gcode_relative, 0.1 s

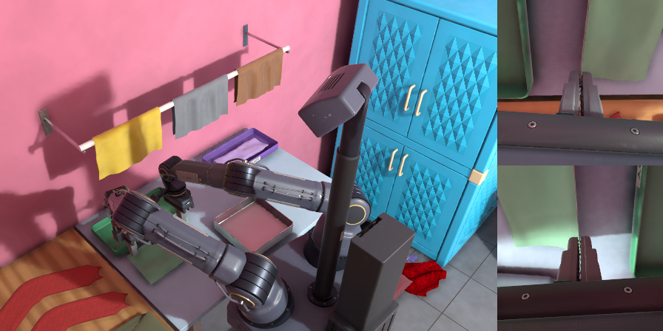R 539 78 61, -13 0 -99, 99 2 -13, 2. L 537 283 60, -13 0 -99, -99 -2 13, 2. Base. Camera -489 762 1351, 55 -53 -65, -69 -73 2

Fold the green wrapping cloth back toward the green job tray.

T1 G91 G1 X3.9 Y0.6 Z-9.0 A0.0 B0.0 C0.0 S2.2
T2 G91 G1 X3.8 Y-0.5 Z-7.6 A0.0 B0.6 C0.0 S2.9
